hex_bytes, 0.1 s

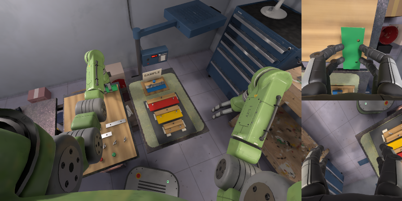R 374 577 272, 0 100 0, -99 0 17, 126, tips 18 -74 147, 18 74 147, -18 74 147, -18 -74 147. L -286 721 544, 0 100 0, -33 0 94, 34, tips 18 24 145, 18 -25 145, -18 -26 145, -18 27 146. Base. Camera 781, 0 85 53, 100 0 0

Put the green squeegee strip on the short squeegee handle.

8048027FD80080080000080080080080080080080080080080080080073C6F27BA800800800D9B800800800800800800800800800800800800800800800
